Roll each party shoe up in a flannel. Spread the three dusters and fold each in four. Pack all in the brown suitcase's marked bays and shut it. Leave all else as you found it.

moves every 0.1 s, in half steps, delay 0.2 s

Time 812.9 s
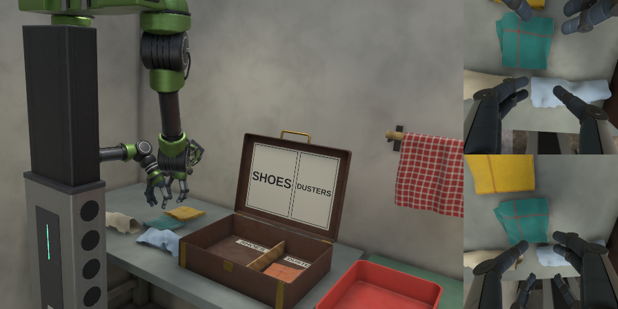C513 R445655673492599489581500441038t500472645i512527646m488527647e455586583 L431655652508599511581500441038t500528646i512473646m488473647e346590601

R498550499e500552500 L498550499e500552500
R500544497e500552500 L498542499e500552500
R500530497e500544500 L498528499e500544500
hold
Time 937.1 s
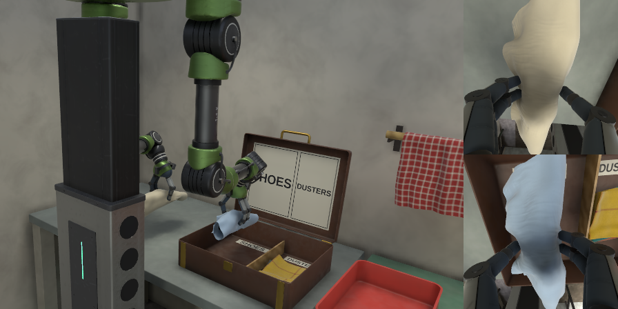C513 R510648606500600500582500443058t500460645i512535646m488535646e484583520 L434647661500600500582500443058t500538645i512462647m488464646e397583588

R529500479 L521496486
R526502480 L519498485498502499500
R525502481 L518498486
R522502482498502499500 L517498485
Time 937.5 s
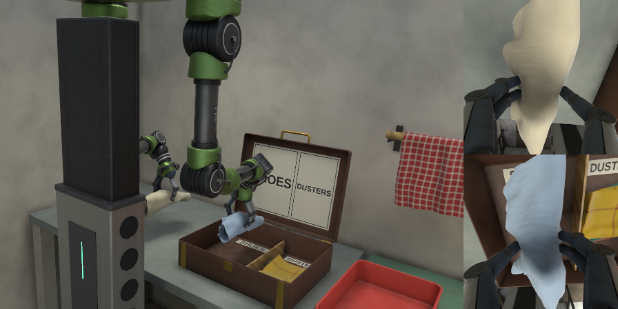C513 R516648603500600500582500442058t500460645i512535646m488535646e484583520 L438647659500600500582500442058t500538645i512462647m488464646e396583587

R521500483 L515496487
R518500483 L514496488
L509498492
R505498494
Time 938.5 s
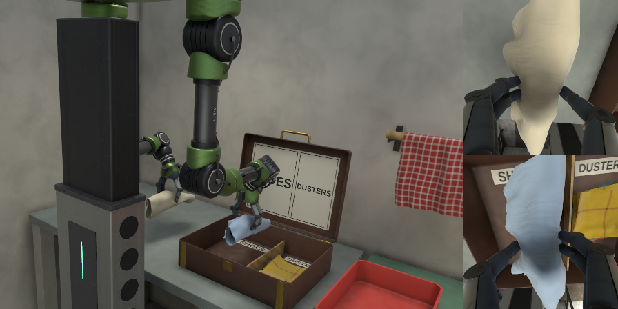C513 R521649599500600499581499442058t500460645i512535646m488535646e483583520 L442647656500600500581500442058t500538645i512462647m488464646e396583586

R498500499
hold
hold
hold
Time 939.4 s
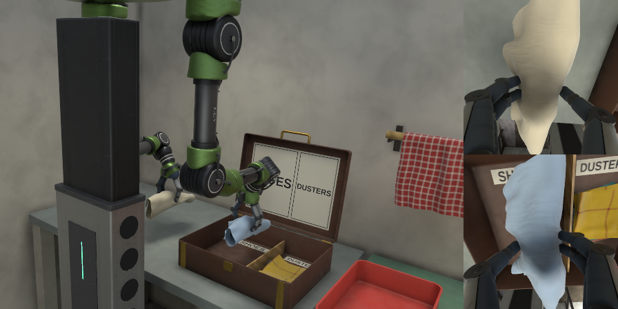C513 R521650599500600500581500442058t500460645i512535646m488535646e484583520 L442647656500600500581500442058t500538645i512462647m488464646e396583586

R508524493500500497500
R508526493
R509528492
R508530493
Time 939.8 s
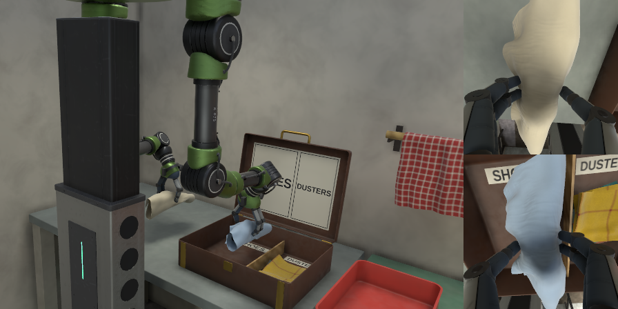C513 R523654598500600500581500442058t500460645i512535646m488535646e484583521 L442647656500600500581500442058t500538645i512462647m488464646e396583586

R509532492
R509534492
R509534492
R507534491
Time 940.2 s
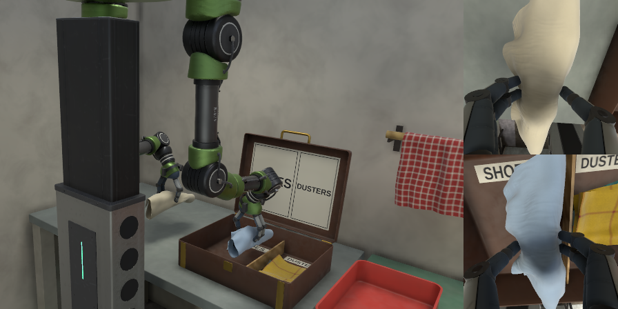C513 R524660597501600500581499442058t500460645i512535646m488535646e485583522 L442647656500600500581500442058t500538645i512462647m488464646e396583586

R507534491
R505534494
R504534495
R498532499
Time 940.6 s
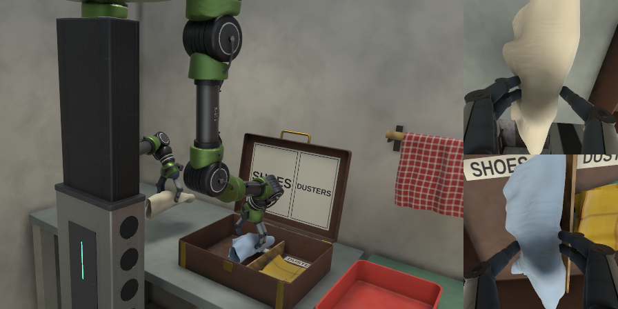C513 R526666596501600500581499442058t500460645i512535646m488535646e486583524 L442647656500600500581500442058t500538645i512462647m488464646e396583586

R494532501
R492528504
R491526505
R491522505
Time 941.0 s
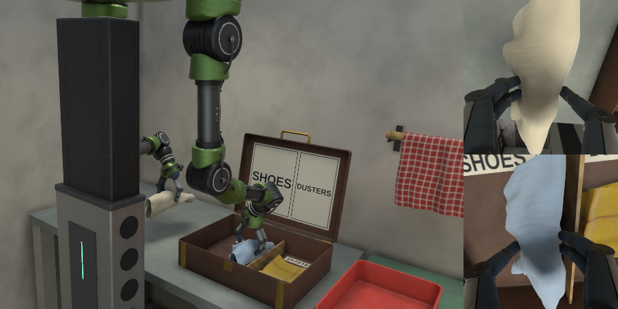C513 R526672596501600500581499442058t500460645i512535646m488535646e487583525 L442647656500600500581500442058t500538645i512462647m488464646e396583586

R489522504
R488518506
R488514506
R492508504
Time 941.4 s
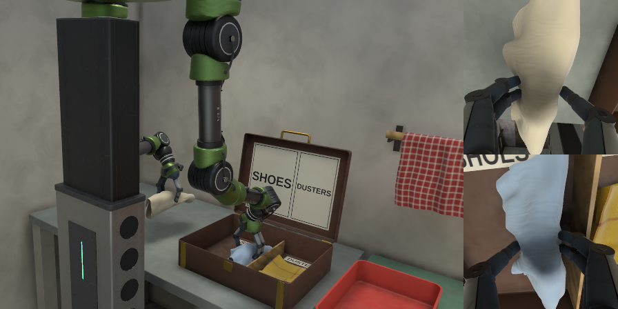C513 R524677597501600500581499442058t500460645i512535646m488535646e489583527 L442647656500600500581500442058t500538645i512462647m488464646e396583586

hold
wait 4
R498500499
R497502500502500501500
R497504500
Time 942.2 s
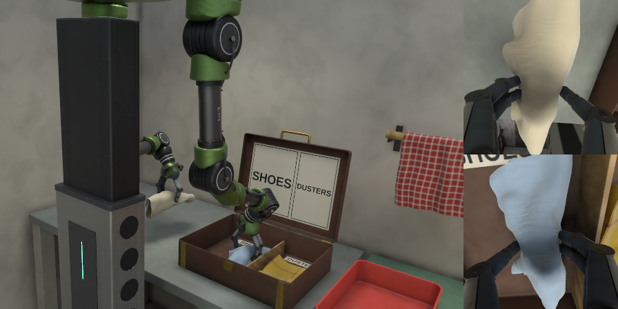C513 R523678598501600500581499442058t500460645i512535646m488535646e489583528 L442647656500600500581500442058t500538645i512462647m488464646e396583586

R497504500
R497506500
R497506500
R497504500m500489498
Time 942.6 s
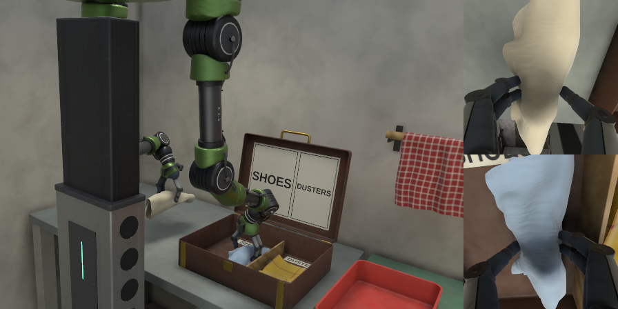C513 R523679598500600500581500442058t500460645i512535646m488535646e489583528 L442647656500600500581500442058t500538645i512462647m488464646e396583586

R497504500499502502500
R498498499500500500500
hold
R500498497
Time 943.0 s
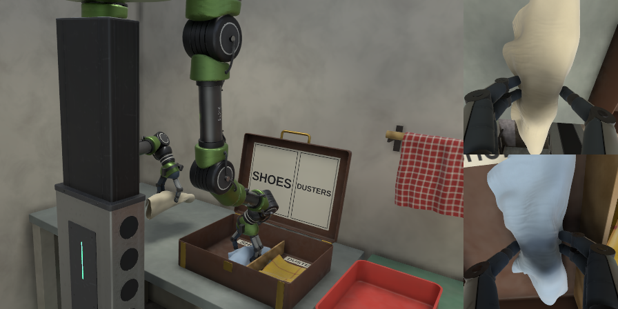C513 R522680599500600500581500441058t500460645i512535646m488534646e490583529 L442647656500600500581500442058t500538645i512462647m488464646e396583586

hold
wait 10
R498500499499502502500
hold
R498502499
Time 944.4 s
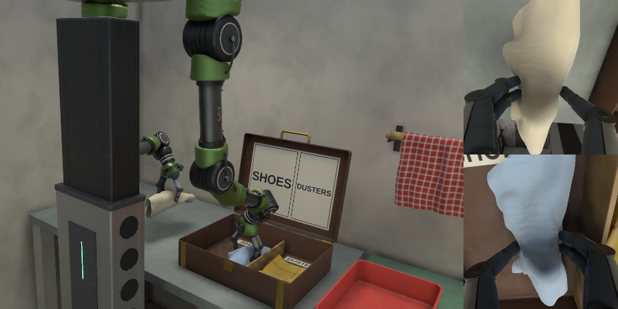C513 R522680599500600500581500442057t500460645i512535646m488534646e490583528 L442647656500600500581500442058t500538645i512462647m488464646e396583586

hold
hold
hold
hold
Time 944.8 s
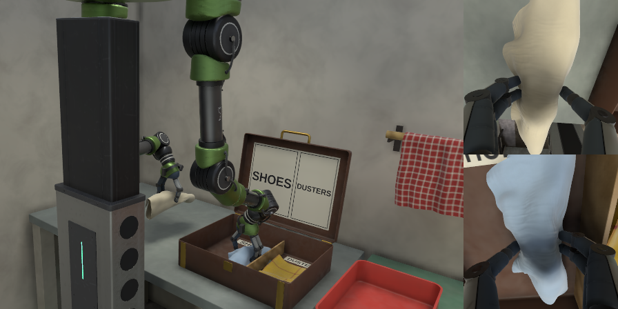C513 R522680599500600500581500441058t500460645i512535646m488534646e490583529 L442647656500600500581500442058t500538645i512462647m488464646e396583586

R498498499
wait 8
Rt500513498i500490499m500490498
Rt500504500i500499500m500499500
Rt500493501i500511501m500511501
Rt500487500i500517500m500517500
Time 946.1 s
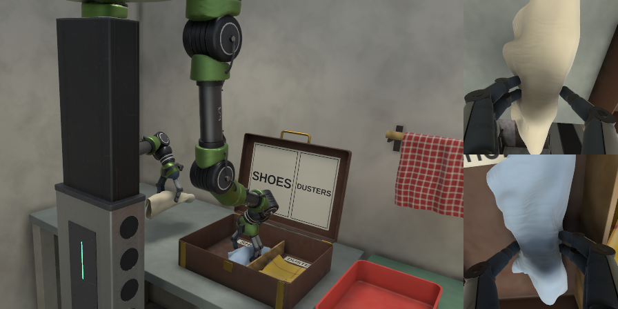C513 R522680599500600500581500441058t500460645i512535646m488534646e490583529 L442647656500600500581500442058t500538645i512462647m488464646e396583586

Rt500486500i500517500m500517500
Rt500491500i500510500
Rm500504500
hold
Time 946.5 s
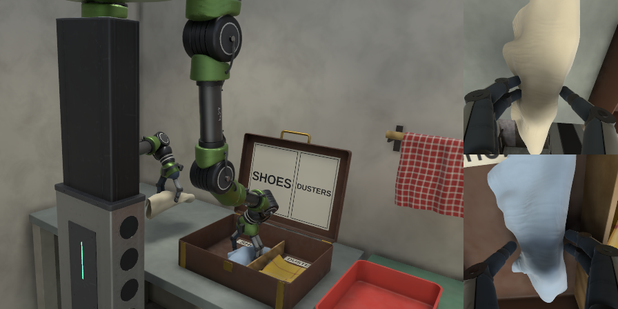C513 R522680599500600500581500441081t500450645i512549647m488548647e490583529 L442647656500600500581500442058t500538645i512462647m488464646e396583586

hold
R498502499i500499500
Rt500501500
R497502500
R494500501
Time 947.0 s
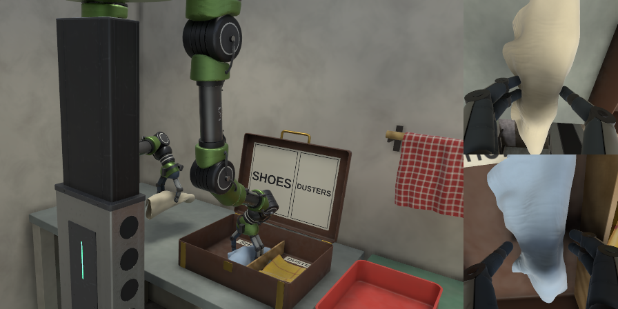C513 R522680599500600500581500441089t500446646i512553647m488552647e490583529 L442647656500600500581500442058t500538645i512462647m488464646e396583586

R494500501
R494498501
R494498501
R496496502
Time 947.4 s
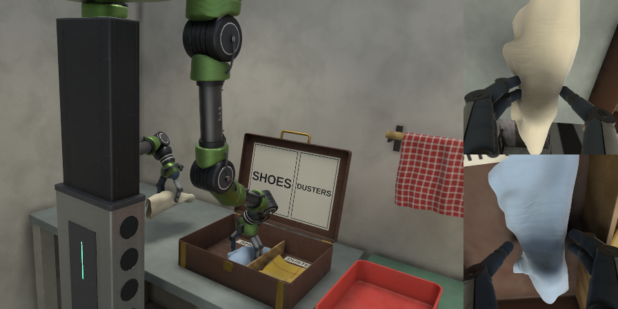C513 R522681599500600500581500441088t500447646i512552647m488552647e490583529 L442647656500600500581500442058t500538645i512462647m488464646e396583586

R497496500
R497494500
hold
hold
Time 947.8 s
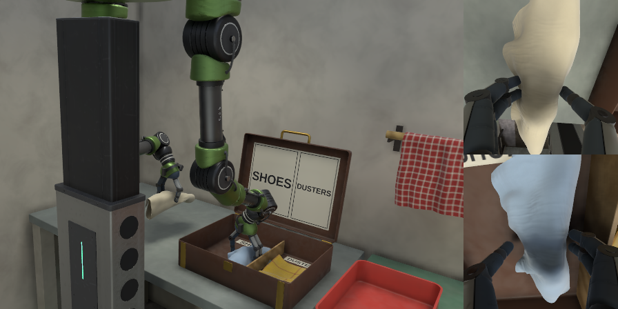C513 R521680600500600500581500441088t500447646i512552647m488552647e490583529 L442647656500600500581500442058t500538645i512462647m488464646e396583586

hold
R498492499
R500484497
R500474497
R501466498
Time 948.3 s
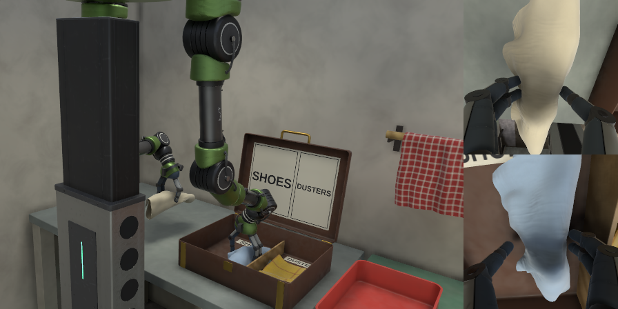C513 R521680600500600500581500441088t500447646i512552647m488552647e490583528 L442647656500600500581500442058t500538645i512462647m488464646e396583586

R498460499
R498458499
R498458499
R500458500
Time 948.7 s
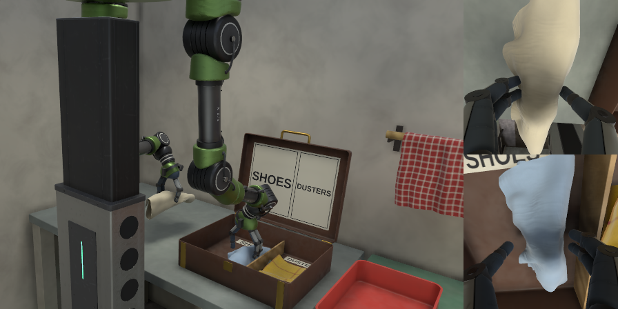C513 R521674600500600500581500441088t500447646i512552647m488552647e488583526 L442647656500600500581500442058t500538645i512462647m488464646e396583586

R500458497
R500458497
R498458496
R500460497
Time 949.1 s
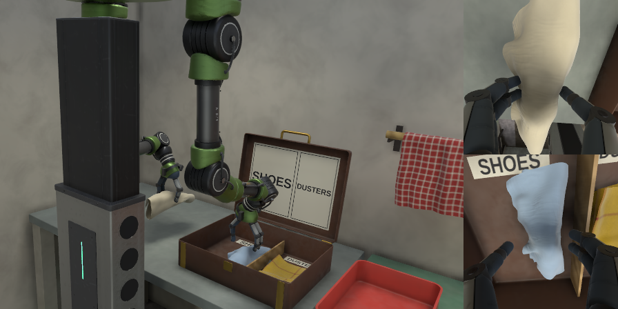C513 R521667600500600500581500441088t500447646i512552647m488552647e486583524 L442647656500600500581500442058t500538645i512462647m488464646e396583586

R498466499
R498474499
R498484499
hold
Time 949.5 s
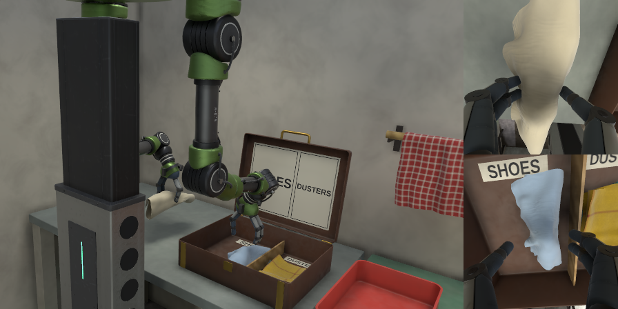C513 R521660599500600500581500441088t500447646i512552647m488552647e485583522 L442647656500600500581500442058t500538645i512462647m488464646e396583586

hold
hold
R502492497502496497500t500504500i500496500m500497500
R508484496503492492500t500512500i500488500m500489500
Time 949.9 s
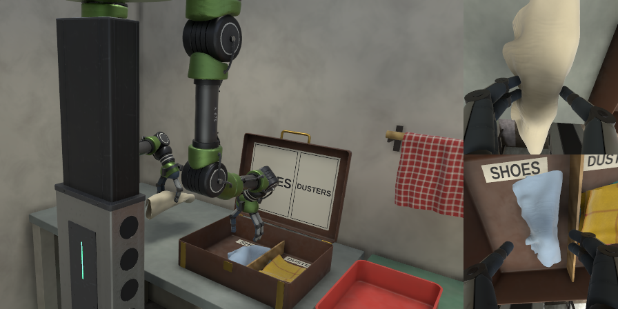C513 R521658599500600500581500441088t500447646i512552647m488552647e485583522 L442647656500600500581500442058t500538645i512462647m488464646e396583586

R513472493503488487500t500512500
R516464492502484484500t500512500i500488500m500489500
R519458492502482481500t500501500i500499500m500499500
R519458492502480481500t500506499i500495499m500496499
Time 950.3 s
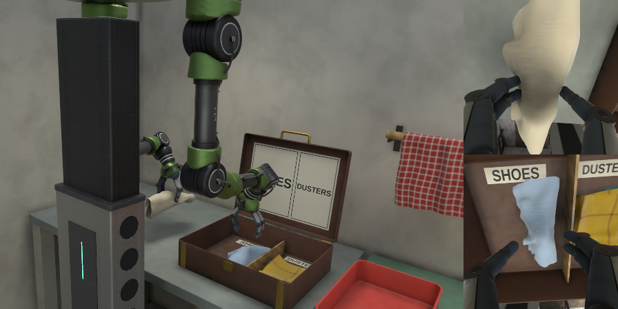C513 R523655599505600501583497445068t500457646i512542647m488543647e484583521 L442647656500600500581500442058t500538645i512462647m488464646e396583586

R522458492503480480500t500503500i500496500m500495500
R520458490503480480500t500506500m500496500
R521458493503480480500t500501500m500497500
R521458493503482480500t500504500i500497500m500497500 L500498497
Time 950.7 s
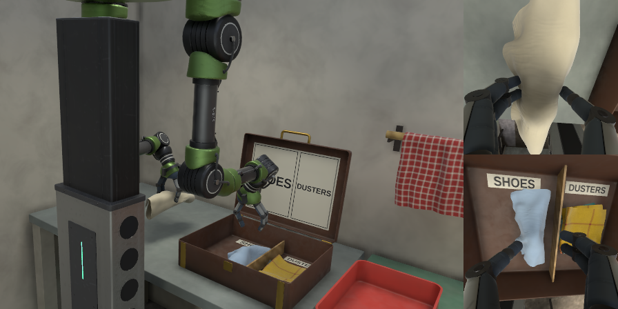C513 R526648598516599504588488455058t500463645i512537646m488538647e482583519 L442647656500600500581500442058t500538645i512462647m488464646e396583586

R519460495503482480500t500499500i500499500m500498500 L506498492
R518460493502482481500m500499500 L514498488
R518460496502480481500i500501500 L521498483
R517460498503480480500 L526498480
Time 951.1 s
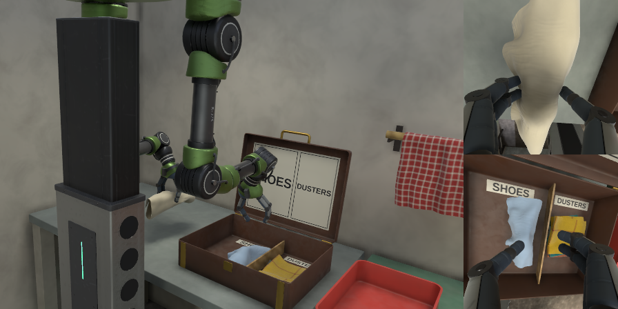C513 R530641597527596509591478465053t500465645i512535647m488535647e481582516 L442647655500600500581500442058t500538645i512462647m488464646e396583586

R516462499505480481500 L530498478
R516464499503480480500 L531498476
R516464499503482480500 L532498474
R516464499503482480500 L535498474
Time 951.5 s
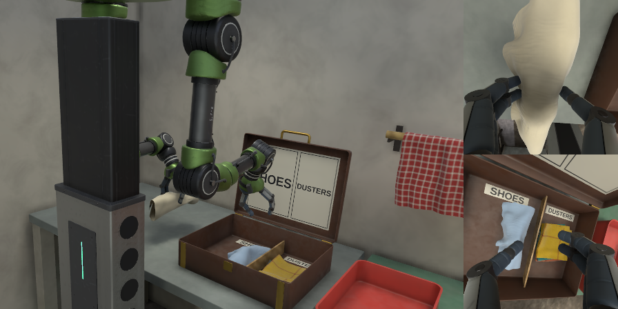C513 R534634597536592514591468475055t500463645i512535647m488535647e480582515 L447647652500600500581500442058t500538645i512462647m488464646e395583585

R516462499503482480500 L536498473
R514462501502480481500 L539498472
R514464501502480481500 L539498469
R516464502503480480500 L542498469
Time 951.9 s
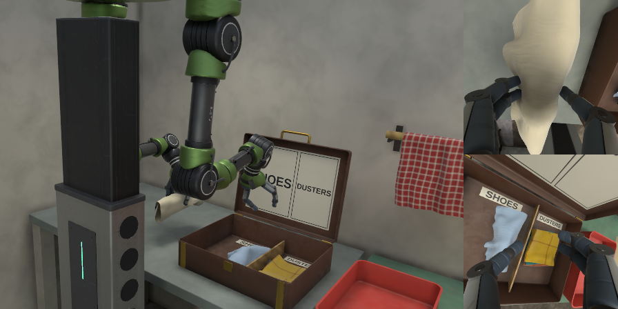C513 R537628598545587520589457485055t500463645i512535647m488535647e479582513 L453647648500600500581500442058t500538645i512462647m488464646e394583585

R516464499505482481500 L543498467
R516464499503482480500 L543498467
R516464499503482480500 L544498466
R516464502503480480500 L544498466
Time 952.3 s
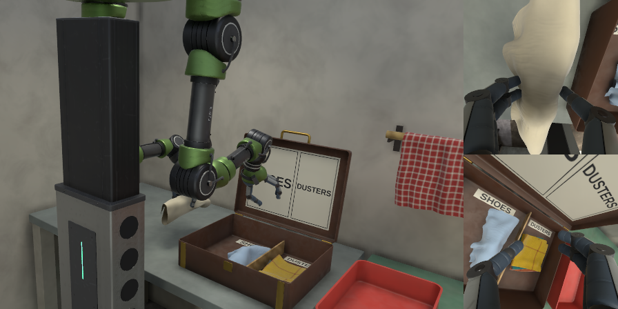C513 R540622598552581528585447494055t500463645i512535647m488535647e478582512 L461647643500600500581500442058t500538645i512462647m488464646e394583585

R516462502503480480500 L547498465
R514462501503480480500 L547498465
R516462499503482480500 L547500465
R514462501505482481500 L547500465
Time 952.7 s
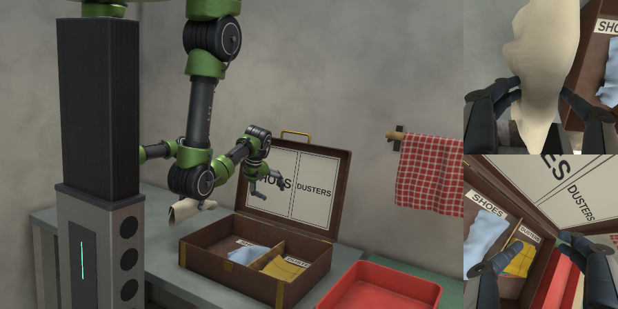C513 R543615599558574536578438503055t500463645i512535647m488535647e477581510 L469647637500600500581500442058t500538645i512462647m488464646e394583586

R515460504505482481500 L547500463
R514458505503480480500 L547498463
R512454507503480480500 L547498463
R511448511503480480500 L547498465
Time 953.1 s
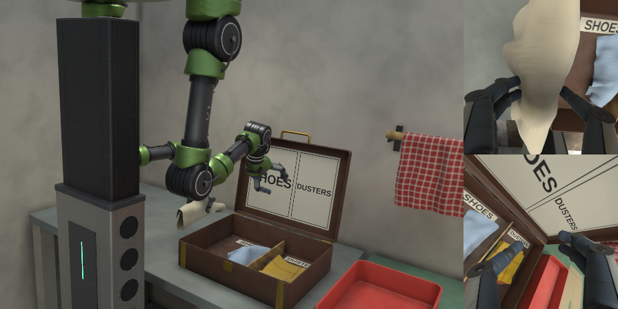C513 R546609600561566544570429510055t500463645i512535647m488535647e475581509 L477647631500600500581500442058t500538645i512462647m488464646e395583588

R508444516503482480500 L547500465
R507438521503482480500 L544500466
R506436522503480480500 L543500467
R506432522503480480500 L540500468
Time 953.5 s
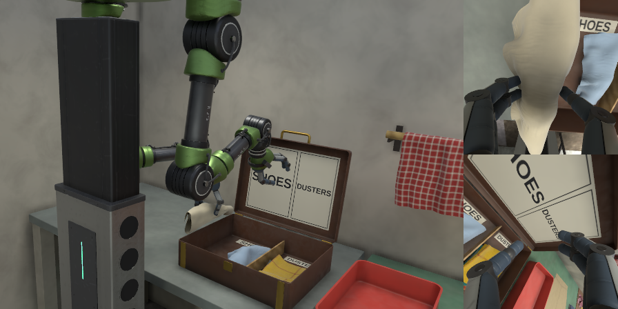C513 R548600602563557552559421516055t500463645i512535647m488535647e475581509 L486647625500600500581500442058t500538645i512462647m488464646e398583590

R506432522503480480500 L539502469
R506434522503482480500 L536502470
R506434522505482481500 L535504471
R504434524505482481500 L532508474
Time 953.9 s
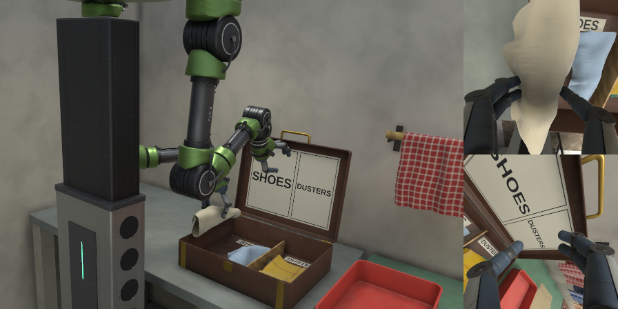C513 R549588607562549561547414521055t500463645i512535647m488535647e478582512 L493648620500600500581500442058t500538645i512462647m488464646e401583591

R504432524505480481500 L531512476
R504432524503480480500 L530514478
R506432522503480480500 L526516480
R506434522503482480500 L523518480
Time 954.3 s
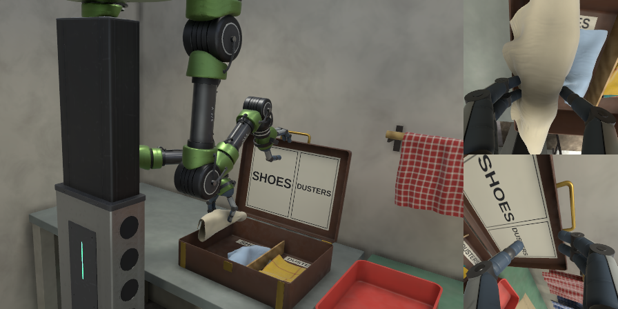C513 R550577611560540569534409524055t500463645i512535647m488535647e480582515 L499650616500600500581500442058t500538645i512462647m488464646e405582592

R504444518502484484500 L519516482
R502456514503488487500 L517514485
R501474508 L510508490
L505504494
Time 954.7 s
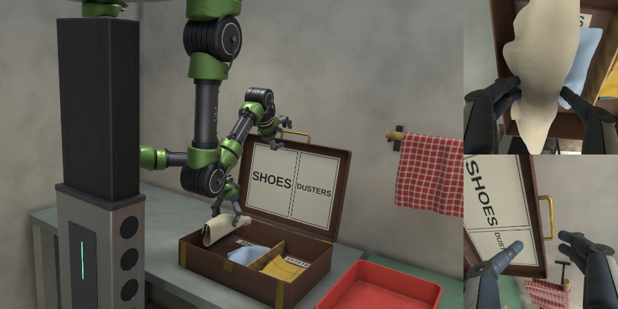C513 R552566615556533576521406525055t500463645i512535647m488535647e484583521 L503653612500600500581500442058t500538645i512462647m488464646e409582593

hold
hold
hold
hold
hold
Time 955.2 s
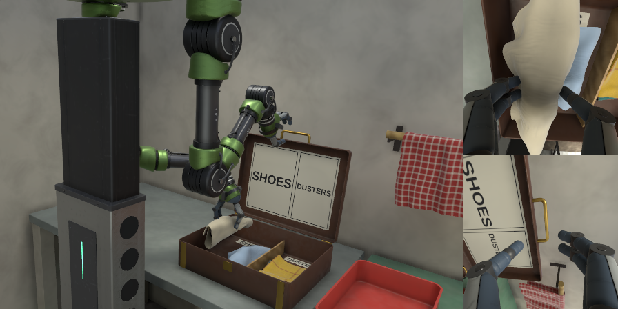C513 R552564616556531577519405525055t500463645i512535647m488535647e485583522 L504654611500600500581500442058t500538645i512462647m488464646e410582594

L497498500
R496498499
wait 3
L497504500
L500510500502502501500
L500516500
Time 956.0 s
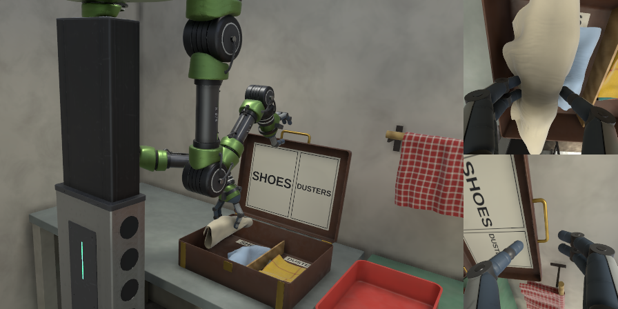C513 R552564616556531577519405525055t500463645i512535647m488535647e485583522 L504654612500600500581500442058t500538645i512462647m488464646e410582594

L501520498
L500524500
L500526500
L500528500
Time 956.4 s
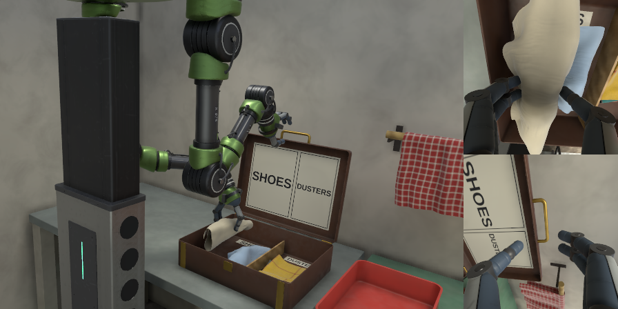C513 R552564616556531577519405525055t500463645i512535647m488535647e485583522 L505657612499600500581501441058t500538645i512462647m488464646e411582594

L498530499
R497500498 L498532499
L498532499
L498532499
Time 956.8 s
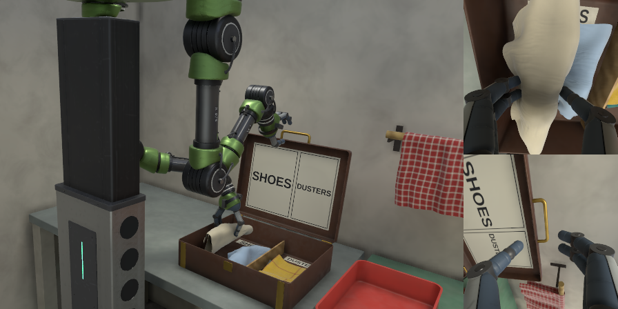C513 R552564616556531577519405525055t500463645i512535647m488535647e485583522 L505662612499600500581501441058t500538645i512462647m488464646e413581594

L498532499
L497532500
L497532500
L496530502
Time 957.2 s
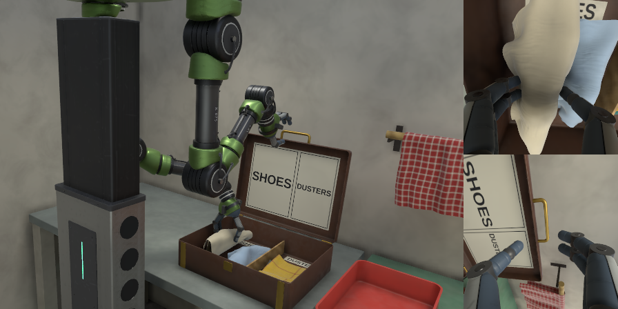C513 R552564616556531577519405525055t500463645i512535647m488535647e485583522 L505668612499600500581501441058t500538645i512462647m488464646e415581595

L495528504
L492524504
L489522504
L490518503
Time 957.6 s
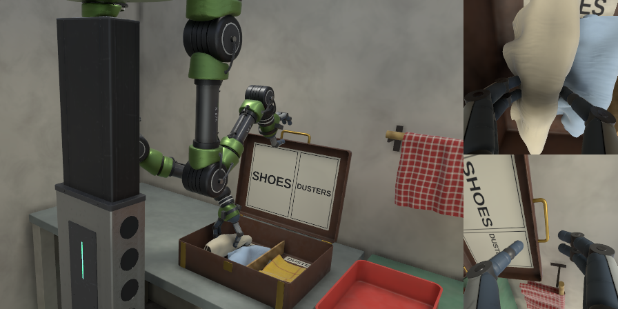C513 R552564616556531577519405525055t500463645i512535647m488535647e485583522 L504674612499600500581501441058t500538645i512462647m488464646e417580596

L492516504
hold
hold
hold
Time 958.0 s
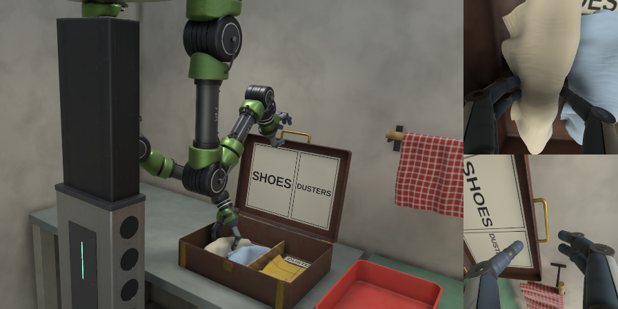C513 R552564616556531577519405525055t500463645i512535647m488535647e485583522 L503678613499600500581501441058t500538645i512462647m488464646e418580597

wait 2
L498500499
hold
L498502499
L497504500
L496504499
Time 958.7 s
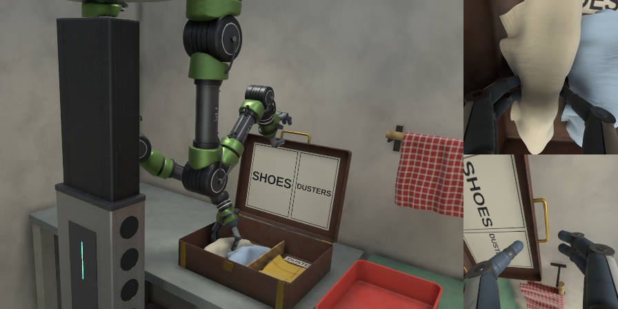C513 R552564616556531577519405525055t500463645i512535647m488535647e485583522 L503678613500600500581501441058t500538645i512462647m488464646e418580597

L497504500
L497506500501498498500
L497506500
L496506499i500511498
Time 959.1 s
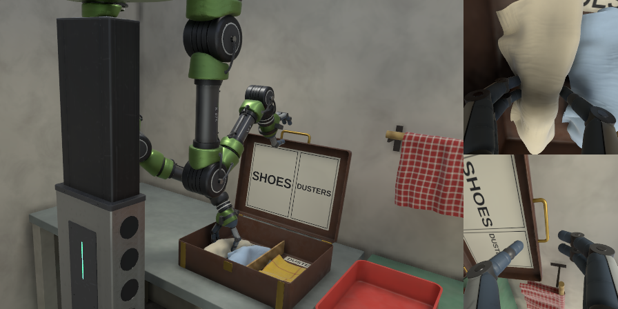C513 R552564616556531577519405525055t500463645i512535647m488535647e485583522 L503679613500600500581501441058t500538645i512462647m488464646e419580597

L497506498
L497506498
L498498499
hold
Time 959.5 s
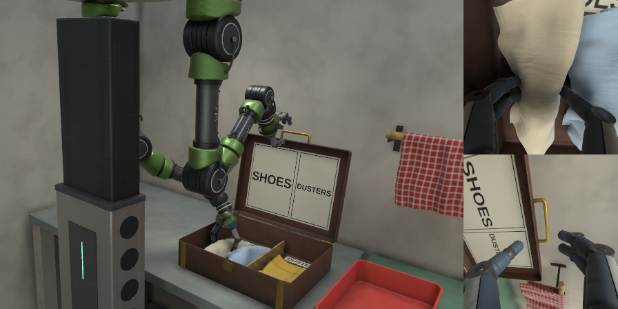C513 R552564616556531577519405525055t500463645i512535647m488535647e485583522 L503680614500600501581500442058t500538645i512462647m488464646e419580597

hold
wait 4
L498500499498500499500t500490498i500507499m500508499
Lt500501500i500499500m500498500
Lt500509500i500492500m500490500
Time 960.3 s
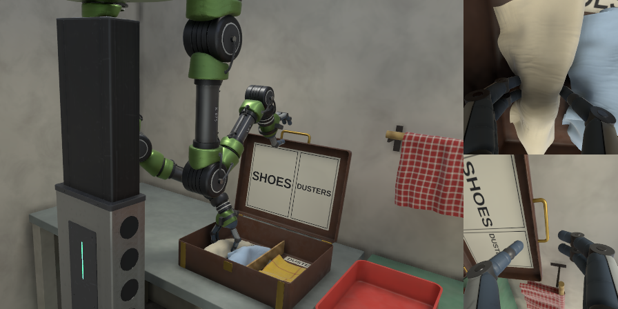C513 R552564616556531577519405525055t500463645i512535647m488535647e485583522 L503680614500600501581501442058t500538645i512462646m488464646e419580597

Lt500511500i500490500m500488500
L498498499t500511500m500489500
Lt500505500m500495500
hold
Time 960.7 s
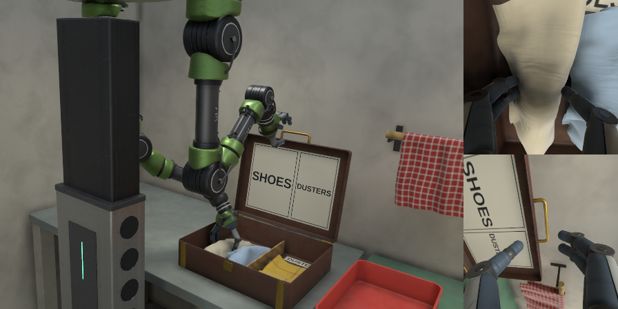C513 R552564616556531577519405525055t500463645i512535647m488535647e485583522 L503680614500600500581500442070t500544645i512457647m488457646e419580597

hold
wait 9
L497490500
L497480500
L497466500
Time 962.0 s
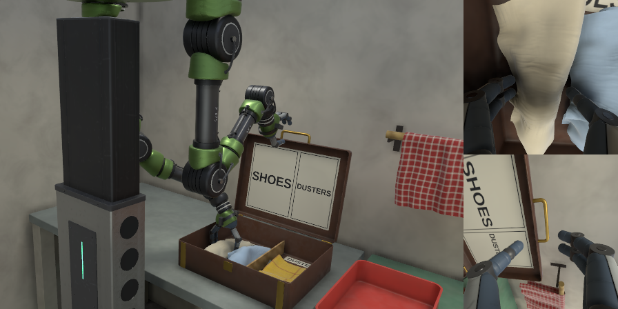C513 R552564616556531577519405525055t500463645i512535647m488535647e485583522 L503680613500600500581500442080t500549645i512452646m488452646e419580597

L498454499
L498448499
L498446499
L498446499
